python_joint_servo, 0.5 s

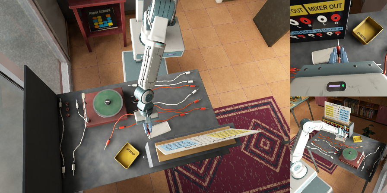R joints 4 34 -12 100 58 21 -69, 696 -107 76, 57 7 -82, 11 -99 -1, 11. Torso joints 393. Camera 882 -194 1020, -37 9 -93, 12 99 5
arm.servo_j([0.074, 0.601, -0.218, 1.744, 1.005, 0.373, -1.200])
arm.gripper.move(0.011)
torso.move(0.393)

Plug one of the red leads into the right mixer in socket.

arm.servo_j([0.042, 0.655, -0.254, 1.653, 0.966, 0.409, -1.126])
arm.gripper.move(0.000)
